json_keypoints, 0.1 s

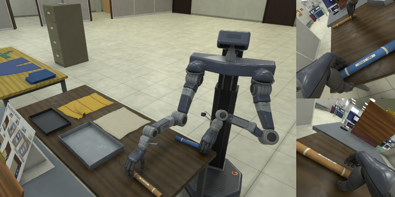R 738 -345 28, 29 8 -95, 90 -36 25, 58, tips 15 11 124, 21 83 126, 4 84 125, -12 84 122, -28 86 109. L 373 -57 19, -4 -17 -98, -98 22 0, 58, tips 15 -11 124, 21 -83 126, 4 -84 125, -12 -84 122, -28 -86 109. Base. Camera 1542 93 990, -80 -36 -48, -40 91 -1
{"right": {"points": [702.9, -354.2, 142.1, 702.7, -331.3, 18.0, 772.9, -359.0, 37.2], "thumb": [15.0, 10.6, 124.5], "index": [21.0, 83.2, 125.7], "middle": [4.1, 83.6, 125.4], "ring": [-12.4, 84.1, 121.8], "little": [-27.6, 86.1, 109.2]}, "left": {"points": [377.4, -36.8, 137.3, 334.6, -48.4, 19.2, 410.4, -65.6, 19.0], "thumb": [15.1, -10.6, 124.5], "index": [20.9, -83.2, 125.7], "middle": [4.1, -83.5, 125.4], "ring": [-12.4, -83.8, 121.7], "little": [-27.6, -86.2, 109.2]}, "base": [0.0, 0.0, 0.000]}

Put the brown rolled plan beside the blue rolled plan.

{"right": {"points": [702.5, -354.1, 131.5, 702.4, -331.2, 7.4, 772.6, -358.9, 26.7], "thumb": [15.1, 10.2, 124.5], "index": [21.0, 83.4, 125.7], "middle": [4.0, 83.4, 125.4], "ring": [-12.5, 83.9, 121.7], "little": [-28.0, 86.0, 108.8]}, "left": {"points": [376.8, -36.7, 126.0, 334.1, -48.3, 7.9, 410.1, -65.5, 7.8], "thumb": [15.2, -10.3, 124.5], "index": [20.9, -83.4, 125.7], "middle": [4.1, -83.4, 125.3], "ring": [-12.5, -83.6, 121.7], "little": [-28.0, -86.0, 108.8]}}
